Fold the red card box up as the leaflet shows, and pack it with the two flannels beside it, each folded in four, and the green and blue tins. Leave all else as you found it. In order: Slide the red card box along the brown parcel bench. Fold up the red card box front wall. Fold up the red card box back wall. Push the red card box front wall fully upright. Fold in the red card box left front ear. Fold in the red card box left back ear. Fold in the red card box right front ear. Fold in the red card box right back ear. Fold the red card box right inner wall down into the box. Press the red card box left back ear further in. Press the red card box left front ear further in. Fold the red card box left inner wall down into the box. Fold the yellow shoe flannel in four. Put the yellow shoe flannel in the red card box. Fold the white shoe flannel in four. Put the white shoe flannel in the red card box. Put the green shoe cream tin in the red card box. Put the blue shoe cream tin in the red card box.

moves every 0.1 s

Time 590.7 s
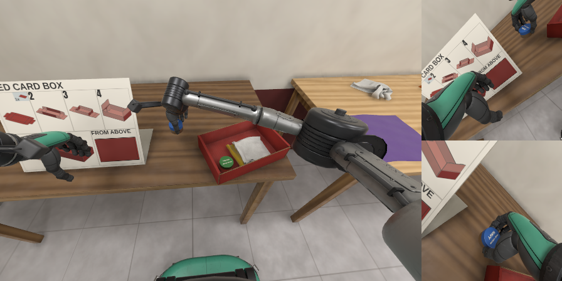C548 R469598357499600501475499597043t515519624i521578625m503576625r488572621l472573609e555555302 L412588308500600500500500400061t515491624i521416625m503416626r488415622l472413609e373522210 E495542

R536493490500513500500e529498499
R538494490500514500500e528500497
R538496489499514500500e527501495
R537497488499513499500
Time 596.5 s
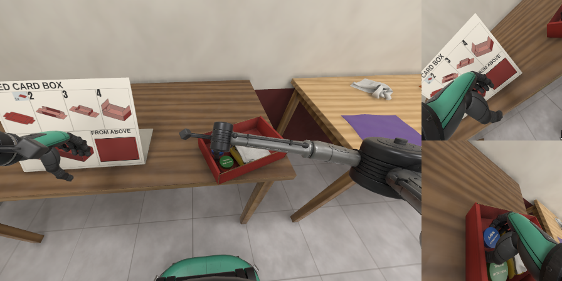C548 R507618344500600501516499599059t515510624i521584626m504584625r488584621l473586609e585563292 L412588308500600500500500400061t515491624i521416625m503416626r488415622l472413609e373522210 E495542

R500484500
R500475500499500500500
R500470500
R501467501
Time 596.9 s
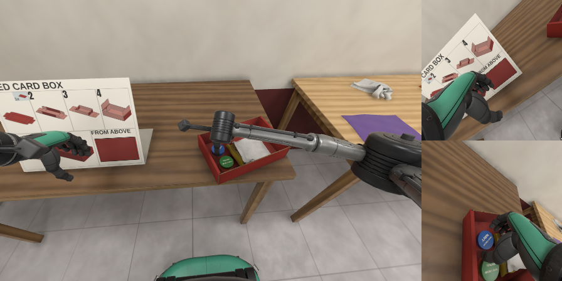C548 R507609344500600500516500599059t515510624i521584626m504584625r488584621l473586609e585560293 L412588308500600500500500400061t515491624i521416625m503416626r488415622l472413609e373522210 E495542

R502465502e503485505
R507467502500497500500
R512473501500492500500
R519479499499490500500
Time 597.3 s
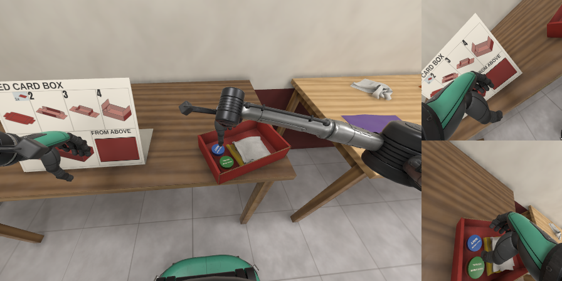C548 R510595344500600500510500599059t515510624i521584626m504584625r488584621l473586609e589555293 L412588308500600500500500400061t515491624i521416625m503416626r488415622l472413609e373522210 E495542

R526483498499489500500
R530488498500490501500
R531492498500491501500
R523495498500494500500
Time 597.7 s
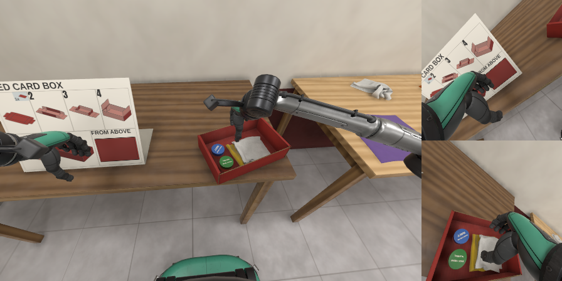C548 R522589344499600500495500600059t515510624i521584626m504584625r488584621l473586609e602550285 L412588308500600500500500400061t515491624i521416625m503416626r488415622l472413609e373522210 E495542

hold
hold
hold
hold
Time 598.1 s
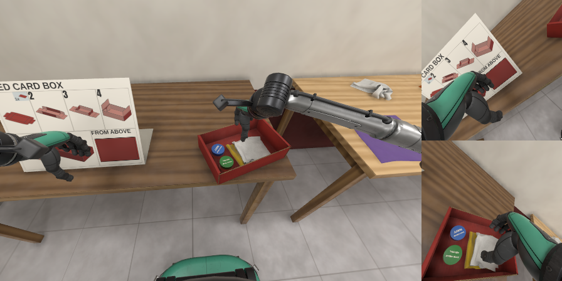C548 R524589343500600500493500600059t515510624i521584626m504584625r488584621l473586609e605550283 L412588308500600500500500400061t515491624i521416625m503416626r488415622l472413609e373522210 E495542

R511497497500499500500t500497500i500503500m500503500r500504500l500503500 Lt500503500i500497500m501497500r500497500l500497500
R523494493500498500500t500491500i500509500m500509500r500509500l500508498 Lt500508500i500491500m501491500r500491500l501495499
R530492490500497500500t500487500i500512500m500512500r500512500l500510497 Lt500512500i500488500m500488500r500488500l501492497
R533491489499496500500r500509500l500507497 Ll500493497
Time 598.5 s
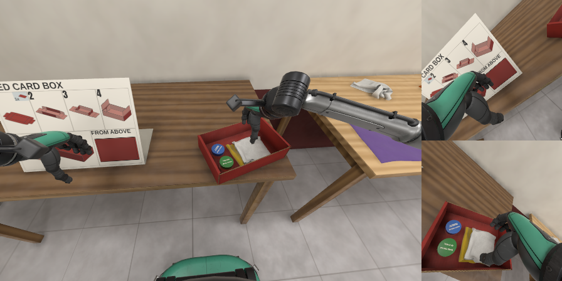C548 R531588341500600500491500600071t515504624i521590626m504590625r488591621l473592608e611547276 L412588308500600500500500400072t515496625i521410626m504409626r488409622l472409609e373522210 E495542

R536490489499496500500t500495500
R538489489500496500500 Ll499495498
R540489488500496500500m500501500l499503499
R541489487499496500500
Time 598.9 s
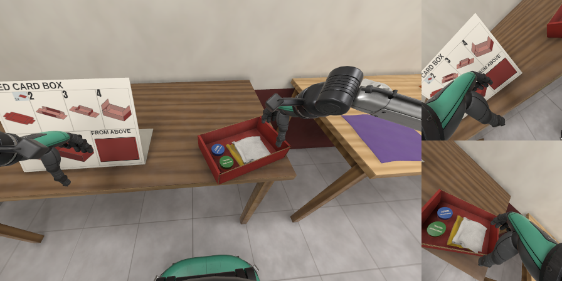C548 R549583336500600500484500599085t515497624i521596626m504596625r488597621l473595607e622539260 L412588308500600500500500400086t514504624i521404626m504403626r487403622l472403606e373522210 E495542

R541489487499496500500
R539489488500496500500
R537490489500496500500
R534490490499496500500
